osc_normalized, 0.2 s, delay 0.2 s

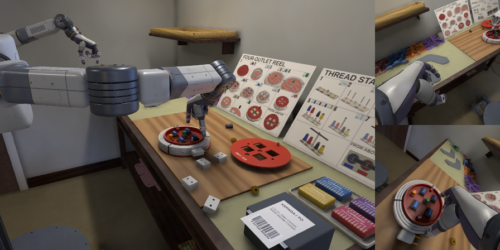R 603 -312 884, 0 3 -100, 11 99 3, 70, tips 15 -12 123, 15 104 124, 6 43 75, -10 40 66, -22 39 60. L 422 360 1030, -10 -36 -93, -97 23 2, 27, tips 15 -14 124, 21 -77 125, 6 -34 76, -9 -32 67, -20 -34 61. Base. Camera 162 -966 1225, 49 78 -39, 85 -53 0

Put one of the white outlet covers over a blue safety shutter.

[-0.014, -0.065, 0.004, -0.001, 0.000, -0.193, 0.20, 0.001, 0.059, 0.004, 0.000, -0.065, 0.003, 0.000, 0.000, 0.000, 0.000, 0.000, 0.000, 0.000, 0.000, 0.000, 0.000, 0.000, 0.000, 0.000, 0.000, 0.000, 0.44, 0.000, 0.000, 0.000, 0.000, 0.000, 0.000, 0.000, 0.000, 0.000, 0.000, 0.000, 0.000, 0.000, 0.000, 0.000, 0.000, 0.000, 0.000]
